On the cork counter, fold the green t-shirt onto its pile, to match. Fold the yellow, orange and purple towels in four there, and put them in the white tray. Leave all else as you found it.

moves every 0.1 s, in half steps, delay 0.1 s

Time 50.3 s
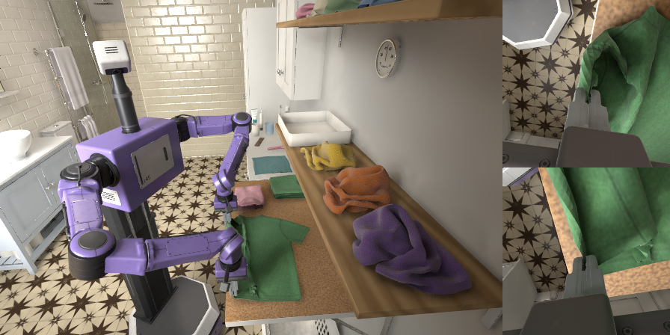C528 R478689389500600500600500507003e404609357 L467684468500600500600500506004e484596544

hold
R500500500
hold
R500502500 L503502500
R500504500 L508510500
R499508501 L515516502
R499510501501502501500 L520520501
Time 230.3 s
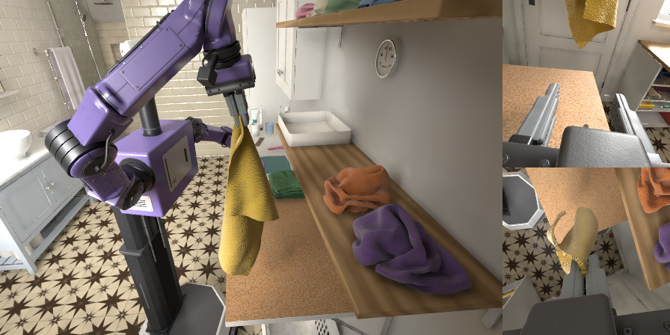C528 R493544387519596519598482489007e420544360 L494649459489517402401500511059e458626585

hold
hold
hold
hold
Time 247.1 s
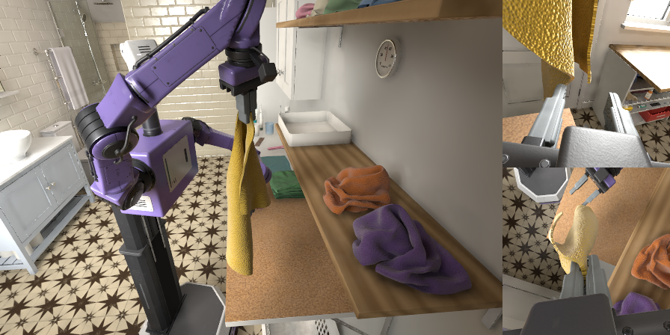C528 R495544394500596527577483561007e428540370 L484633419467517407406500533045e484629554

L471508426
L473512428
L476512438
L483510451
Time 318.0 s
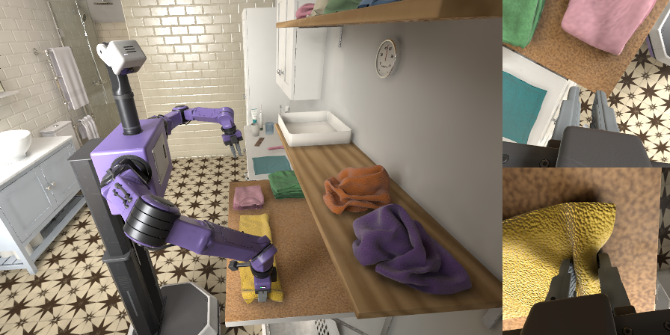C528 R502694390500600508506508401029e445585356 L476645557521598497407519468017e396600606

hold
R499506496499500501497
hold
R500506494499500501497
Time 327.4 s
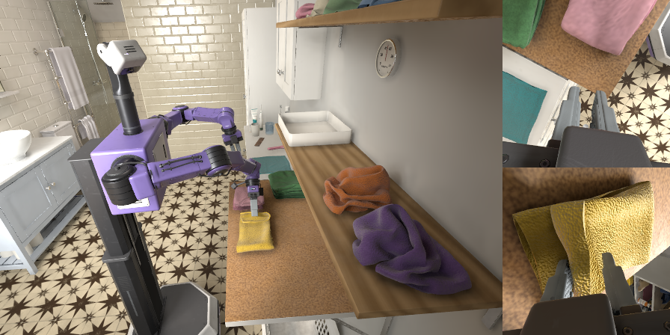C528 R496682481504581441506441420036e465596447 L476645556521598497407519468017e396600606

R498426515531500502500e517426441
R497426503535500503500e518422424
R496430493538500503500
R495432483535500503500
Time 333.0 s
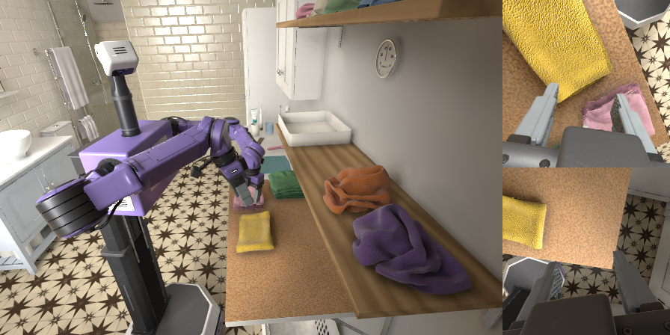C528 R491606406534594500543485411060e414568347 L492659475490599509424487564062e470604549

R516446494497478484500e492506494 L501524429507536507500e516502410
R524448500497480484500e500500500 L505528437505536506500
R533450510495482483500e511492509 L506532444506538503500
R543450518495484483500e519488515 L508534449506538503500
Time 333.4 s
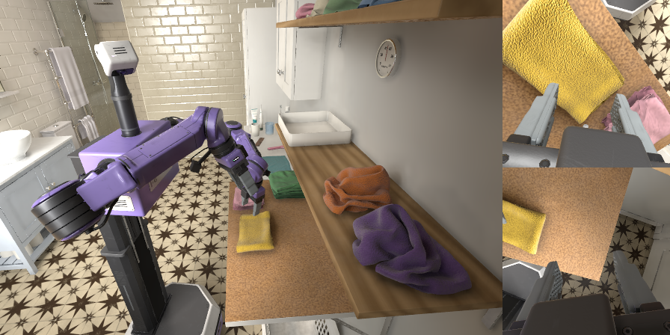C528 R494598405542591503551479416060e413569347 L492663464488598515439481576062e472604537

R548452524495486483500e525488518 L510536454504538502500
R551452524497486484500 L510536454504536502500
R552452525495486483500 L510534451506536500500
R551452524497486481500 L508534449506536500500
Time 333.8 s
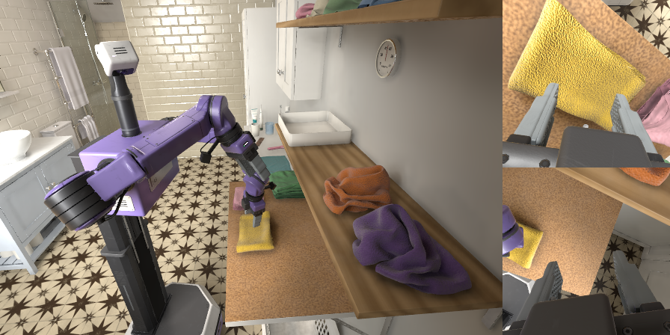C528 R503589409551586504556471422060e417567350 L494669455491597521458477588062e472604524

R550452525497486481500 L508534449504538502500
R550452525498486483500 L510534451506538503500
R550454525497486484500 L510534454506536503500
R544460522497488484500 L509530459504532502500
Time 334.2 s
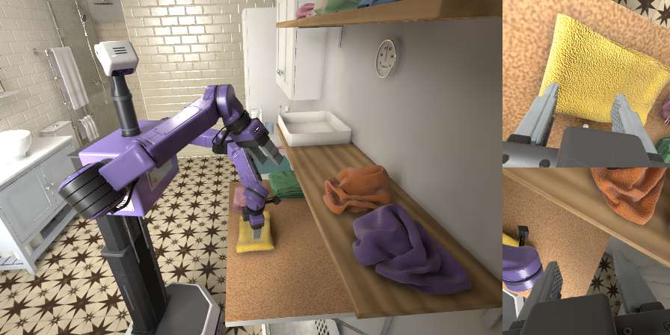C528 R513579414559580508559463428060e423563355 L496676445495596528483472594062e469606507

R533468516496490487500 L506524468503524500500
R519480510 L504514480501514499500
hold
hold
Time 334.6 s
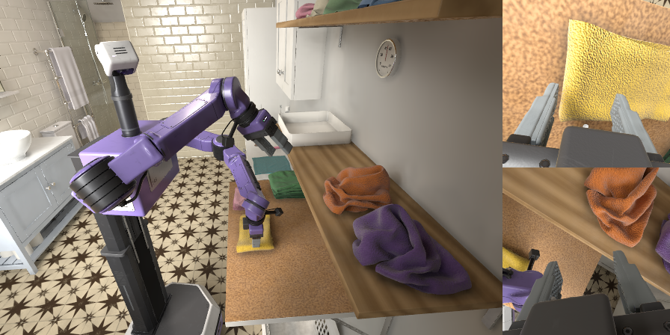C528 R518575416563577509560459432060e425563358 L497679441497595530493470595062e466607500

hold
hold
L500508500497500500500
L499518501494502500500
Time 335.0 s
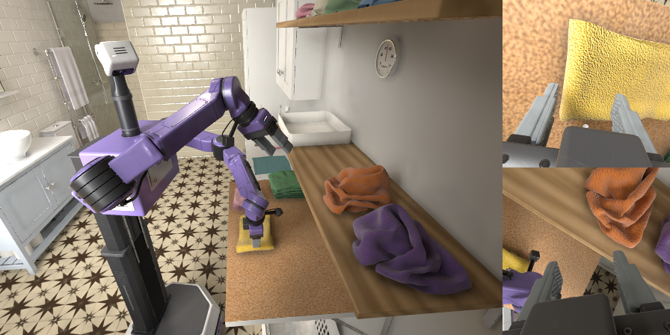C528 R518575417563577509560459432060e426562358 L497679441498596529493471595062e466607500

L498532504494502500500
L498540507492500500500
L500546508
L500546508494500500500
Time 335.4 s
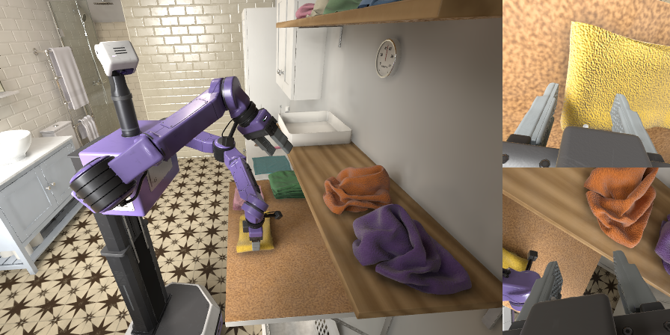C528 R518575417563577509560459432060e425563358 L497685442498597525494475597062e466610502

L498540507
L497532506
hold
L500508503
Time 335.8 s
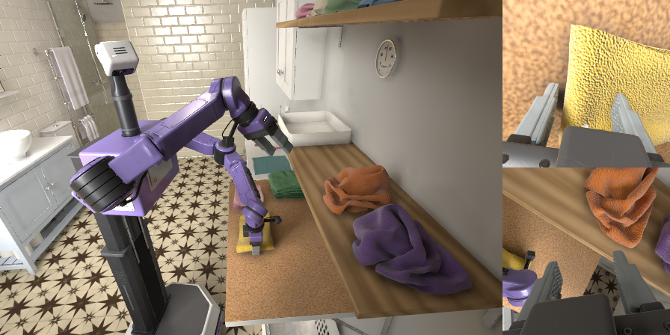C528 R518575416563577509560459432060e426563358 L496692443498597524494476597062e466614504

hold
hold
L500500500
L500500500500500500494
hold
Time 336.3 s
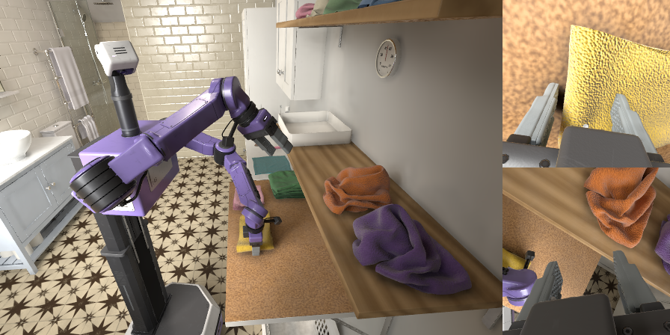C528 R518575416563577509560459432060e425562358 L496692443498597524494476597059e466615504

L500500500500500500494
hold
L500500500500500500494
hold
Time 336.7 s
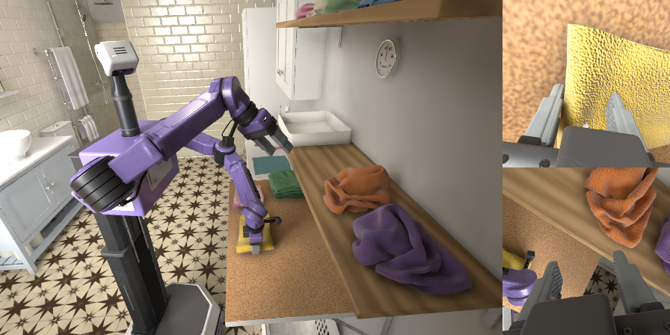C528 R518575417563577509560459432060e426562358 L496692443498597524494476597044e466615504

L500500500500500500494
hold
L499500499500500500494
hold
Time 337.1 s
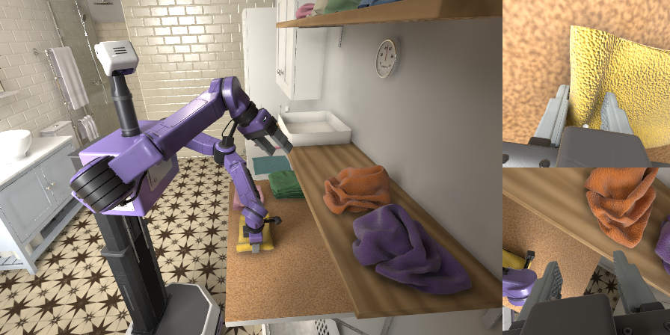C528 R518575417563577509560459432060e426562358 L496692443498597524494476597033e466615504

L500500500500500500494
hold
L500502500500500500494
L500502500
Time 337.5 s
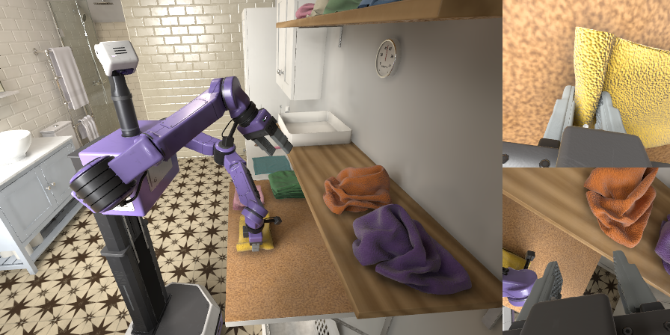C528 R518575416563577509560459432060e425562358 L496692443498597524494476597022e466615504

L500502500499500499494
hold
L500502500500500500494
hold
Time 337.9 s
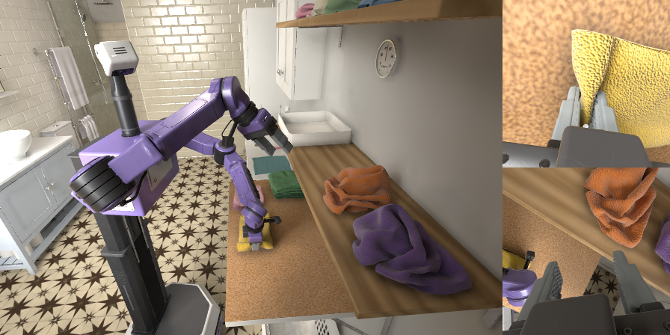C528 R518575417563577509560459432060e426562358 L496692443499597524494476597013e466615504

L500502500500500500495
hold
hold
L500504500
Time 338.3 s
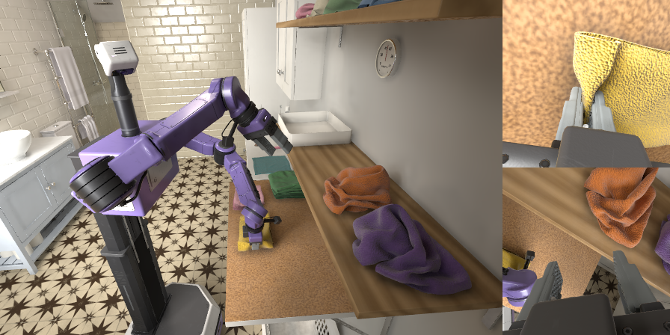C528 R518575417563577509560459432060e426563358 L496692443499597524493476597012e466615504

L500504500500500500496
L500506500
hold
L500506500
L500506500
L500508500
hold
hold
L500508500
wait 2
L500490506
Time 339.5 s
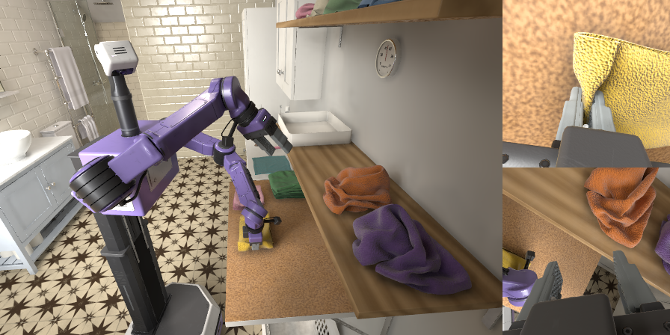C528 R518575417563577509560459432060e426562358 L496692443499597524493476597012e466615503

L499470511499502501500
L499442520
L500420527497502500500
L498408531
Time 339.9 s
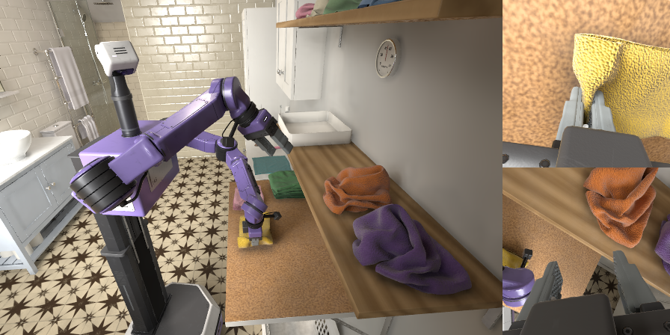C528 R518575416563577510560459432060e425563358 L496686445499597523494477597011e468612507

L495406534499502501500
L495410539499504501500
L495412545499506501500
L496414549499508501500
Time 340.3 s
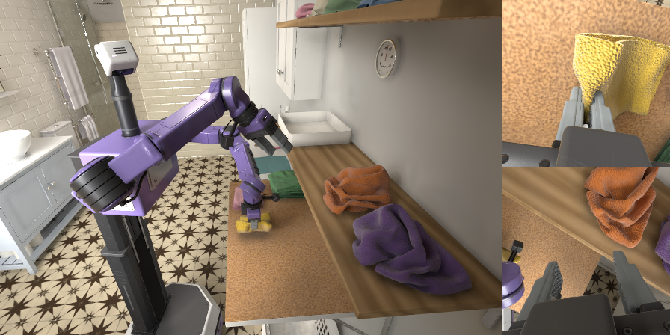C528 R518575416563577510560459432060e425563358 L495668452500598521496479598011e472600520

L494414551499510501500
L493414552500512500500
L493414552501514501500
L493414552503520500500
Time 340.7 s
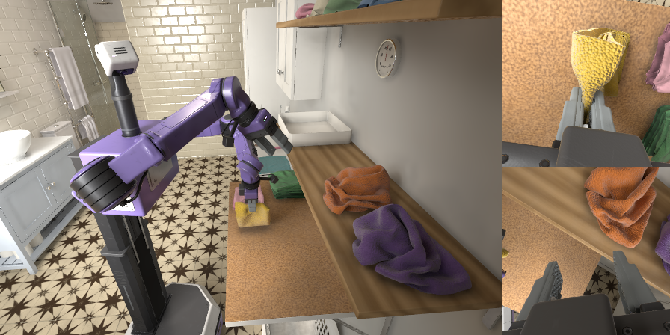C528 R518575417563577509560459432060e426563358 L494653461501598520503480598011e473591531

L492414551504528502500
L492414551503532500500e486444550
L492412551504534502500e483446547
Re503508497 L492412551504534502500
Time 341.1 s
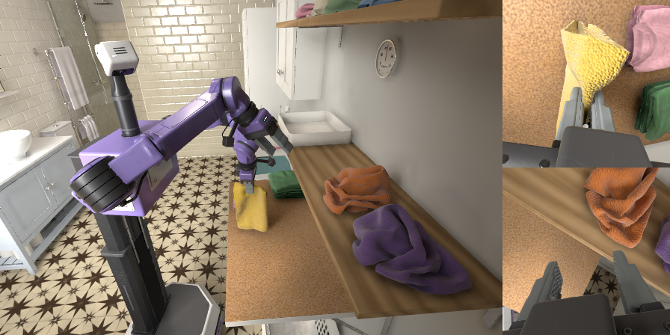C528 R518575416563577510560459432060e425563358 L493640469504598521518478596011e471583538

L492414551506536500500
L495420548506536497500
L498424542509536495504
L501430540509536495500
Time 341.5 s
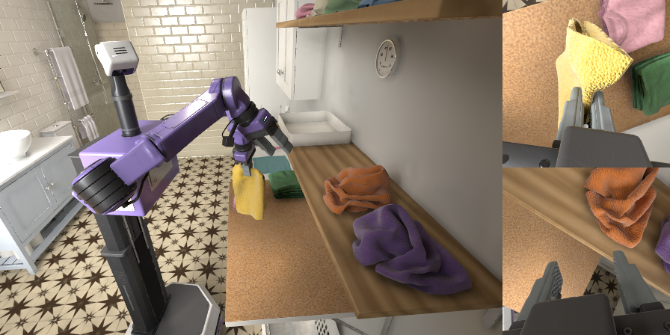C528 R518575417563577509560459432060e426563358 L492625478510597522538476589011e467573546

L501432537510536493500
L501432537510536493500
L502432536509536492500
L502432536509536492500
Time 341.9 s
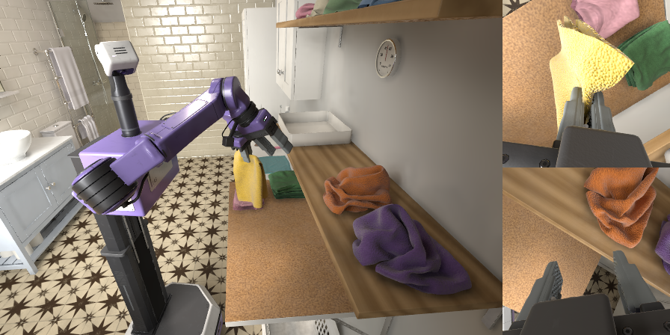C528 R518575417563577509560459432060e426563358 L492613485519595525555469577011e461564552

L502432536509536492500
L501432537510536493500
L502434536510534493500
L501444531509530495500
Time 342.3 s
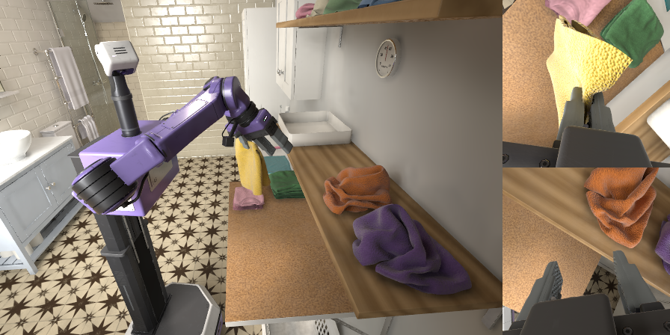C528 R518575417563577509560459432060e426563358 L492601491529593524569462561010e455558558

L500456524507524496500
L499474514504514496500
hold
L500498500501502499500
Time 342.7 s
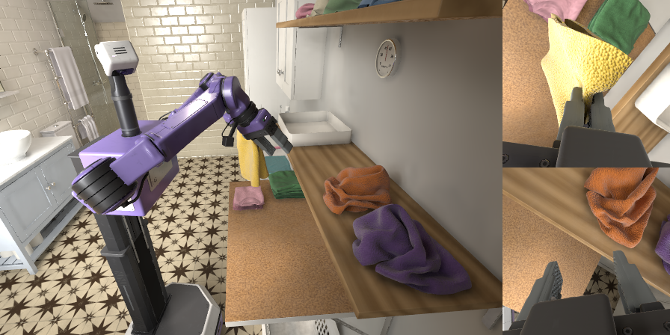C528 R518575417563577509560459432060e426563358 L492594495535591523575458550010e449554562

L501500499
hold
hold
hold
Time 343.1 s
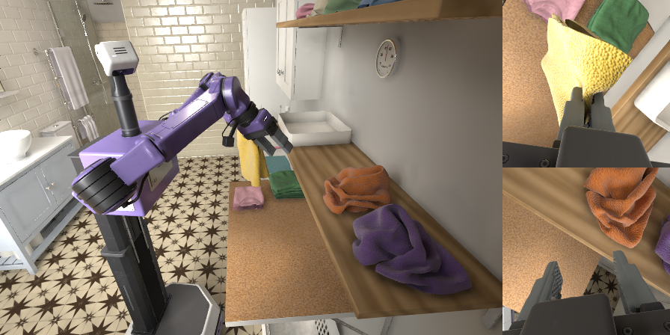C528 R518575416563577509560459432060e426563358 L493594495535591524575458550010e449554562

hold
hold
hold
hold
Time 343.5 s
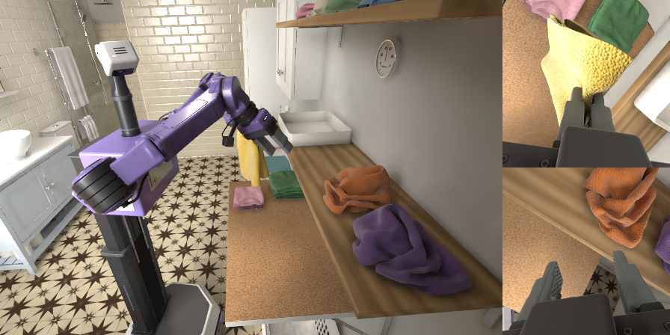C528 R518575417563577509560459432060e426563358 L493594495535591524575458550010e449554562

hold
hold
hold
hold
hold
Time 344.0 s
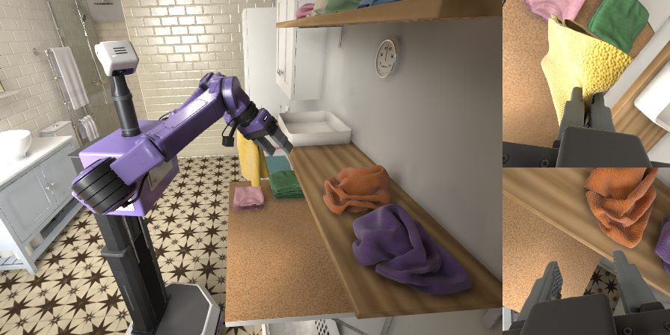C528 R518575417563577509560459432060e426563358 L493594495535591524575458550010e449554562

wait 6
L500488506501506499500
L502474511503510494500
L505458520505514490500
L504446526505516488500
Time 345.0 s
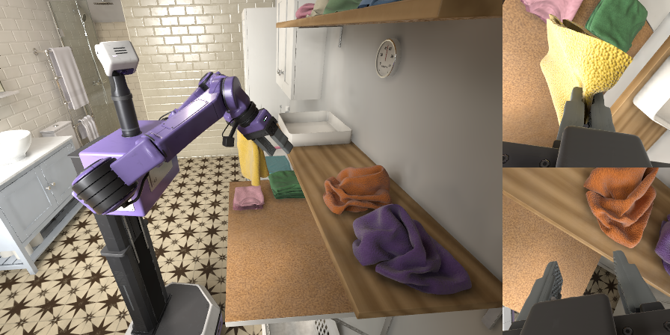C528 R518575416563577509560459432060e426563358 L493591496537590523576456547010e447553563

L504440529505518485500
L504438529507520483500
L507440529507520483500
L507438529508520485500
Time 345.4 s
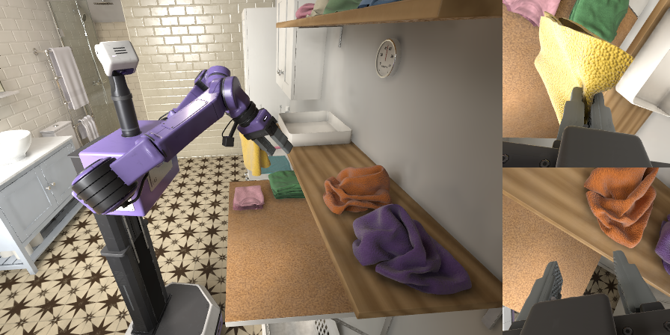C528 R518575417563577509560459432060e426563358 L494582500546586521577449539010e442551567

L507438529506520486500
L506438527507520483500
L506438527507520483500
L506438527507520483500
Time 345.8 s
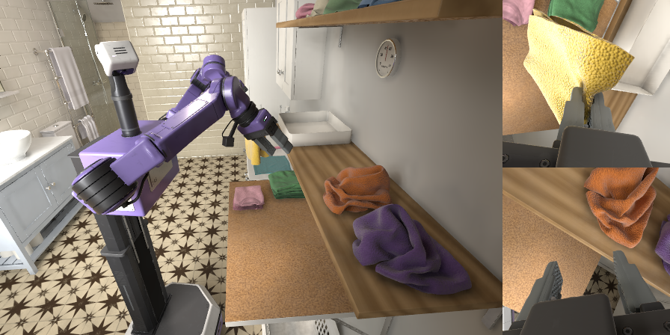C528 R518575416563577509560459432060e426563358 L495571505556581518576441527010e437550572

L506438527506520486500
L506440527505518485500
L513442526507518483504
L520442525507516481500
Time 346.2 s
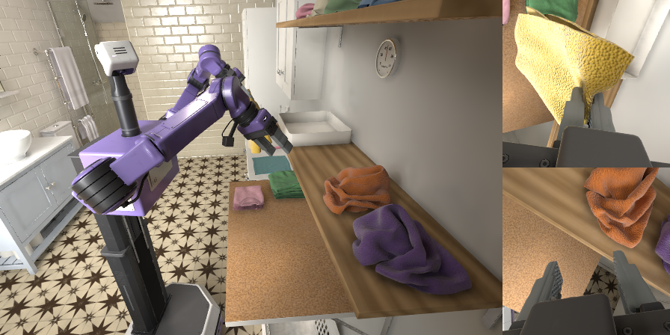C528 R518575417563577509560459432060e426563358 L496561510565575513573433516010e432550576

L530446524505512479500e498512515
L540448523503508476500e502514514
L547452522503508476500
L550452522504508475500
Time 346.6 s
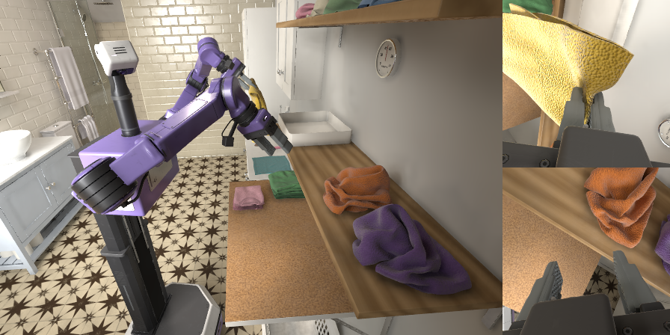C528 R518575417563577509560459432060e426563357 L502550515576565509564424508010e430552579

L547452522503508473500
L544452522503506473500
L539458519501506477500
L530468516501504483500
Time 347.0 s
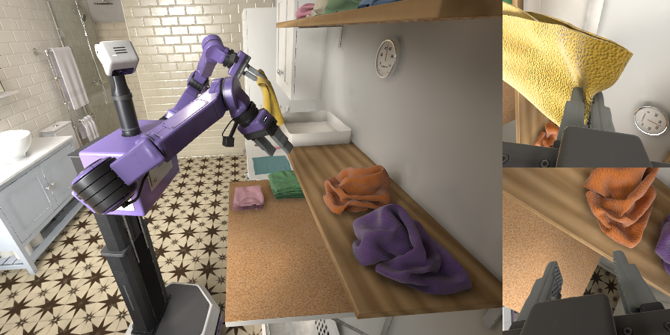C528 R518575417563577509560459432060e426563357 L509542519584554507554416504010e431554580

L519482510501504489500
L508492503
hold
hold
